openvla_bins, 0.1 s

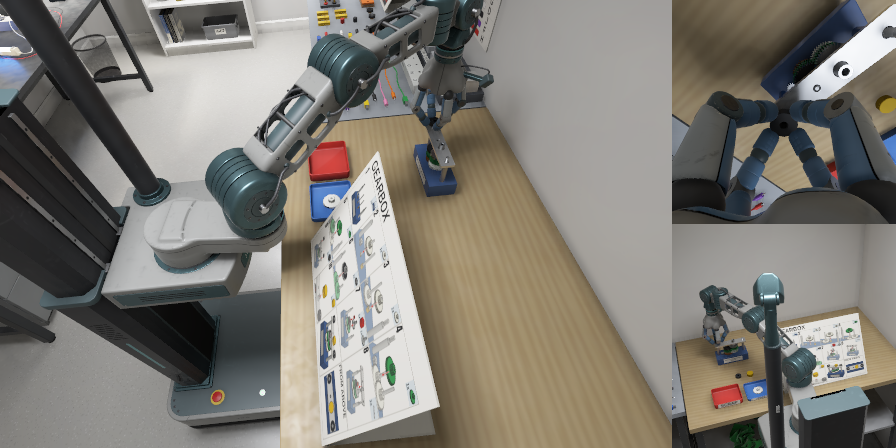R 250 -266 898, 5 60 80, -99 14 -5, 24, tips 0 -22 157, 22 0 158, 0 21 157, -22 0 157. Base. Camera 1553, -5 -60 -80

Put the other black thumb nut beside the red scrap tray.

128 126 125 128 128 128 14 128 128 128 128 128 128 128 128 128 128 128 128 128 128 128
